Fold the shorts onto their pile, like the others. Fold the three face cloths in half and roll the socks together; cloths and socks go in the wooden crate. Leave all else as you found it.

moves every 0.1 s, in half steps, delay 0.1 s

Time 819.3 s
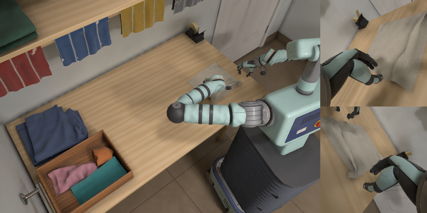C556 R628797510501600500414501550033t513517605i518561605m503564605e719763520 L571800481500600500521500402024t513477604i518441605m504440605e524746406

Lm500499500
Lt500502500
R502498499 B500500501
B499499511
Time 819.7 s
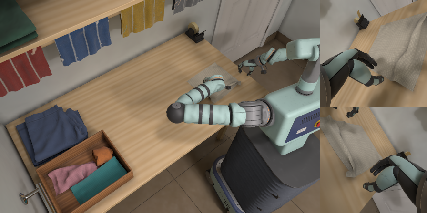C556 R628797511500600500414500550032t513517605i518561605m503562605e720763520 L571800481500600500521500402031t513483604i518439605m504438605e524745406

B497498528
B495496544
B494495553
B494495555
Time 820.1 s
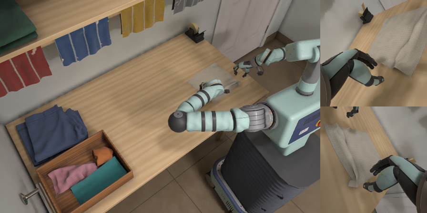C556 R620797507500600500409500542032t513517605i518561605m503562605e712763524 L566800471500600500530500405032t513483604i518439605m504438605e525745394

B495496548
B497498532
B499499514
hold
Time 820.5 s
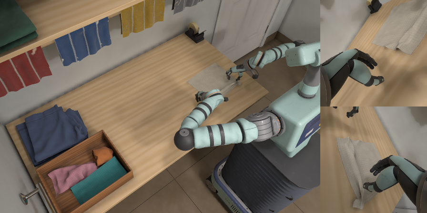C556 R610797499500600500405500530032t513517605i518561605m503562605e697763528 L561799457500600500542500409032t513483604i518439605m504438605e531745374

hold
hold
hold
hold
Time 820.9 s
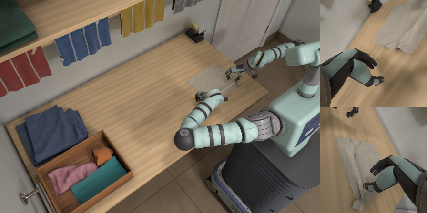C556 R610797500500600500405500530032t513517605i518561605m503562605e697763529 L561800457500600500542500409032t513483604i518439605m504438605e531745373

hold
hold
R502498499500506500500t500497500i500503500m500502500 L513498511t500506500i500494500m500494500
R502498499501514502500 L524496524t500508500i500492500m500492500
R502498499501518502500i500502500 L530498532i500493500
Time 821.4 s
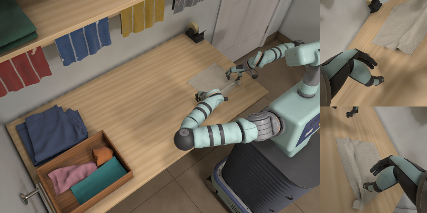C556 R610797499501600500405501532033t513517605i518562605m503562605e696763528 L562800458500600500542500409034t513484604i518438605m504437605e531746375

R502500499500520500500 L533500537
R503502501500522500500 L536500538
R503504501500524500500 L537500537503498501500
R503508501501526502500 L539502536
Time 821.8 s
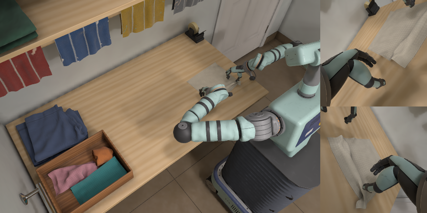C556 R610798500500600500411500546037t513515605i518564605m503564605e694764528 L569800466500600500542500409047t513491604i518431605m504431605e531753387

R503510501501528502500 L539502536
R503510501500526500500 L537504532
R501512502500522500500 L534508527
R502522504 L532518522
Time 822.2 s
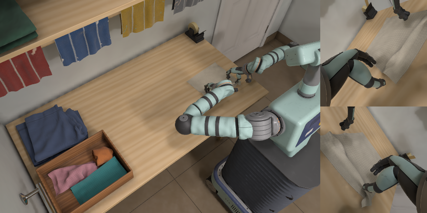C556 R610800500499600500422500563037t513515605i518564605m503564605e690766527 L577801474499600500543501410047t513491604i518431605m504430605e534758400

R502532504500504500500 L527524517
R503532501 L517528511
R502528499 L509526504
R502514499 L504514500
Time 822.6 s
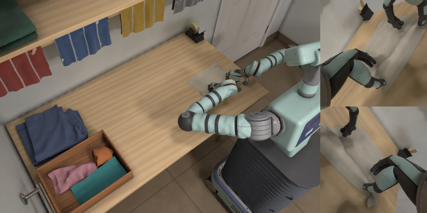C556 R610807501499600500426500568037t513515605i518564605m503564605e691770525 L582807479499600500543501410047t513491604i518431605m504430605e538764406

hold
R502498499
hold
hold
hold
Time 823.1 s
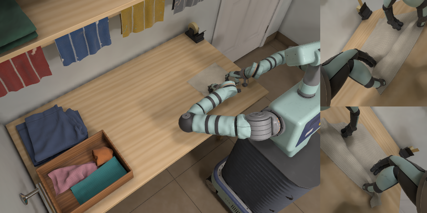C556 R610809501499600500426500568037t513515605i518564605m503564605e692771524 L583809479499600501543501410047t513491604i518431605m504430605e538766406

L501498497
hold
L501496497
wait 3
R501500497
R501506497
R502508499
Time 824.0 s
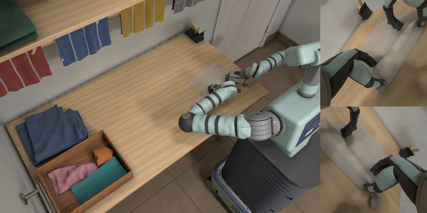C556 R610810501499600500426499568037t513515605i518564605m503564605e692772524 L582809479499600501543501410047t513491604i518431605m504430605e538766406

R502504499
R502502499
L500498500
hold
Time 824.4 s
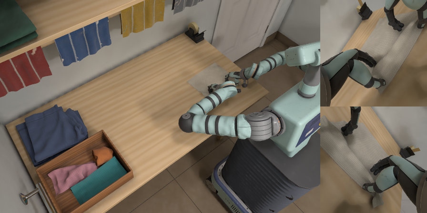C556 R610811501500600500426500568037t513515605i518564605m503564605e692772524 L582809479499600501543501410047t513491604i518431605m504430605e538766406

hold
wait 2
L502500499
L502506499
L502510499
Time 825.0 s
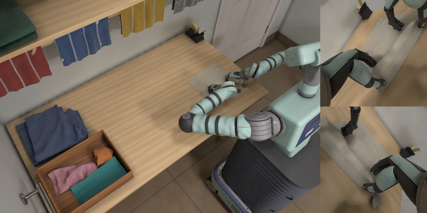C556 R610811501500600500426500568037t513515605i518564605m503564605e692772524 L582810479499600501543501410047t513491604i518431605m504430605e538766406

L502508499
Rt499500500 L501506497
hold
Rm500501500 L502504499
Rt499499500
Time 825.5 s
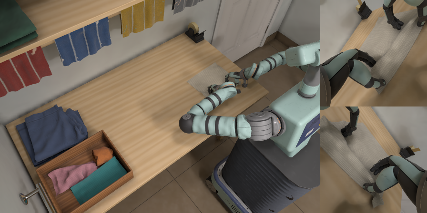C556 R610811501500600500426500568037t513515604i518564605m503564605e692772524 L582811479499600500543501410047t512491604i518431605m504430605e538767405

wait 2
R504502498t499493500i500506500m500506500 L503502496t501506500i500495500m500495500
R504502495t499485499i500511500m500514499 L503504494t501513500i500489500m500487500
R506502495t499479499i500513500m500519499 L504504491t501519499i500487500m500482499
R506502495t500480498m500516498 L504504491t501519498m500483499
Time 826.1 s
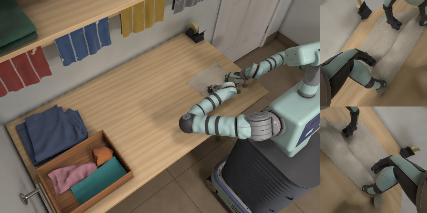C556 R611811501500600500426500568052t512508604i518572605m503573605e692772524 L583811478500600501543501410061t513497604i518423605m503423605e538767405

R506502495t500486498i500505500m500511499 L504504491t500514497m500488499
R506500495i500504500m500504500 L504502491i500498500
R506500495m500496502 L503502492m500496500
R506500495t500510502i500496500 L503502494t499501500m500499501
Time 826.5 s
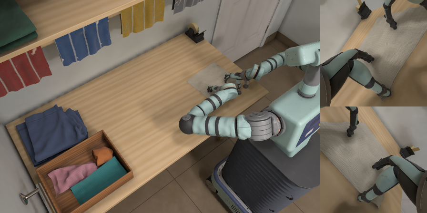C556 R612811500499600500426499568079t512491602i518579605m503586604e693773524 L583811477499600501543501410080t514513602i518415605m503409604e538767404

R506500495t501522503i500489500m500492501 L503500494t499494502i500502501m500502501
R506502495t500507502i500499500m500494501 L505500493t499492503m500504501
R504502495t501510500i500496500 Lt500493502i500503501m500506501
Rt501517499i500491500m500494500 Li500504501m500506501
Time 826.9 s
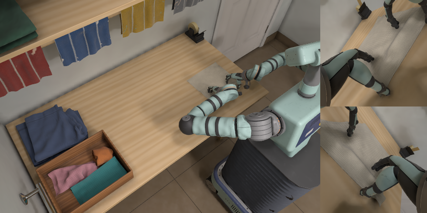C556 R613811499499600500426499568062t513503605i518575606m503580605e693773524 L584811476499600501543502410080t512508604i518414605m504409605e538768404

Rt501514500i500492500m500495500 L501502497t500490502i500506501m500503501
Rt500509500i500495500m500494500 Lt501481502i499512502m500506501
Ri500496500m500494500 Lt501475501i499515502m500509501
Lt501480501m500507501
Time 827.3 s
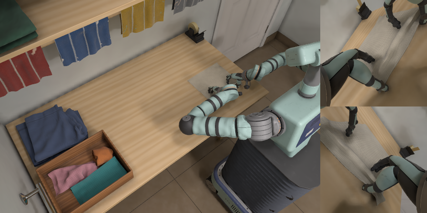C556 R613811499499600500426499568046t513513605i518567606m503575605e693773524 L584811475499600501543502410069t512500606i518421606m503414605e538768404

Rt500502500m500496500 Lt501487500i500507500
Rm500497500 Lt501496499i500502499
Lt500501499i500499499m500498499
Lt500502499m500499499
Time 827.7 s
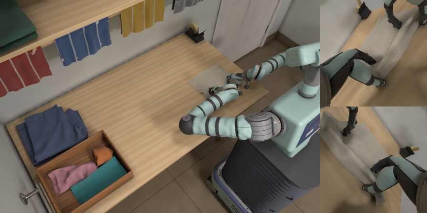C556 R613811499499600500426499568043t513513605i518566606m504571605e693773524 L584810475500600501543501410054t513490606i518427607m504420606e538767404

Rt500501500 Li500500499m500501499
Lm500502500
Lm500503500
Li500502500
Li500501500
Lt500501500
hold
R502494499t501510498i500494499m500496499
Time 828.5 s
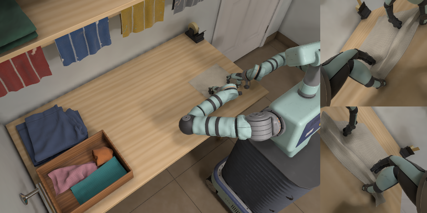C556 R613811499499600500426499568043t513512605i518565606m504571605e693773524 L584811476500600501543501410055t513492605i518427605m504421605e538767404

R504480500498496496500t502522495i499486497m500492499
R504468500497494495500t503532489i499479494m500487498 Lt500501500
R505468502497492495500t499493501i500505501m500497501
R508478503497484495500
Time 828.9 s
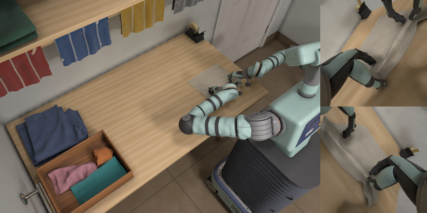C556 R613806499502600499424502565006t515536599i517549602m504561604e693770525 L584811476500600501543501410055t513492605i518427605m504422605e538767404

R508486503498482496500
hold
hold
L501498497
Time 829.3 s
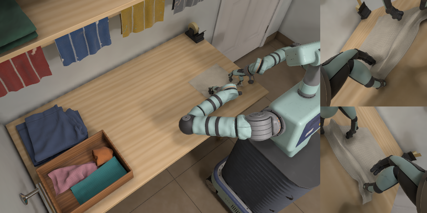C556 R615804500504600498419505558035t513516604i518563606m504563605e695767527 L584811476499600501543501410055t513492605i518427605m504422605e538767404

hold
L500498500m500501500
hold
hold
R500492504500504500500t500501500i500499500m500499500 L502484499500498500500
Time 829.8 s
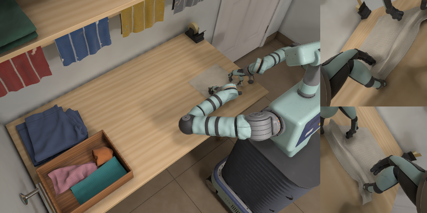C556 R615804500504600498419505558036t512515604i518564606m504564605e695767527 L584811476499600501543501410055t513493605i518428605m504422605e538767404

R498488513501508502500 L500468500499496498500t500492499i500505500m500503500
R495488521501512502500 L496464505499494498500t501480497i500513499m500508500
R495490525501514502500 L491470509500494500500t502468492i499522496m500513499
R492492529501512502500 L482478514500490500500t500501500i500501500m500503500
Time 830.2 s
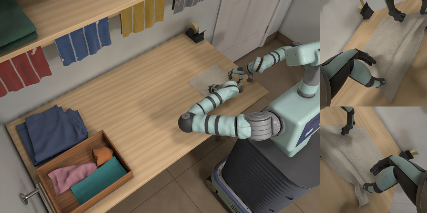C556 R614803503503600498422504563034t513516604i518563606m504563605e695766527 L583806476500600500545500411043t513485604i518433605m504426605e538765406

R488494533502512504500 L477484521500486500500t499509502i500497501m500504500
R487496536504512503500 L469488527500486500500m500504501
R487498536504512503500 L465492532500486500500m500504500
R486498534502512504500 L467496531500486500500t500501500i500501500m500502500
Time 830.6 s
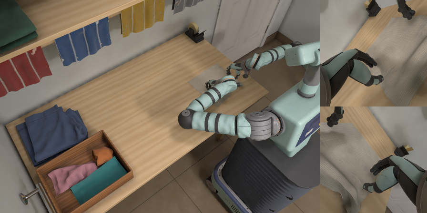C556 R611802510502600499428502570034t513516604i518563606m504563605e694765528 L578802481501600500553500415034t513482604i517437605m504433605e537762408

R488500529501512502500 L471500526501488502500t500501500i501500500m500502500
R490506523503510501500 L477506521501488502500
R491510518503508501500 L485510515500488500500
R497506508 L493506508
